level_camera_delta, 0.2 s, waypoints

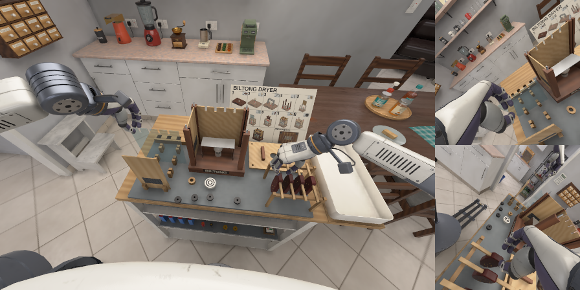R 237 508 308, 0 100 0, -99 0 11, 22, tips 15 28 124, 24 65 125, 6 65 125, -10 40 66, -22 39 60. L -265 357 377, 1 100 1, -10 1 -99, 11, tips 16 -35 123, 23 -60 124, 6 -61 124, -10 -40 64, -21 -39 58. Base. Head 6 50. Camera 692, 0 76 65, 100 0 0

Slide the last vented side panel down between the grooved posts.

R500500500500500500500t500501499i500499500m500500500r500500500l500500499 L495522459499500500503t499506501i500496501m500497501r500500502l500500501 B500500500
